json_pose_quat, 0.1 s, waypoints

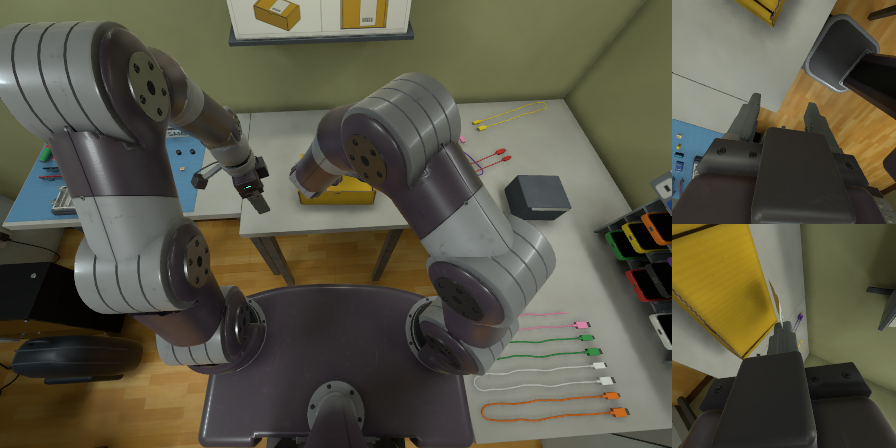R 490 -11 977, 76 -25 -59, 61 0 79, 0. L 380 188 946, 0 -9 -100, -94 -33 3, 64. Base. Head 0 63. Camera 5 1 1537, 45 0 -89, 0 -100 0
{"right": {"position": [0.490, -0.011, 0.977], "rotation": [0.390, 0.669, 0.591, 0.226], "gripper": 0.000}, "left": {"position": [0.380, 0.188, 0.946], "rotation": [0.035, 0.815, -0.578, 0.026], "gripper": 0.064}, "base": [0.000, 0.000, 0.000], "head": [0.002, 1.100]}

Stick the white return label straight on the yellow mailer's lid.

{"right": {"position": [0.500, -0.010, 0.966]}, "left": {"position": [0.380, 0.189, 0.946]}, "head": [0.004, 1.098]}
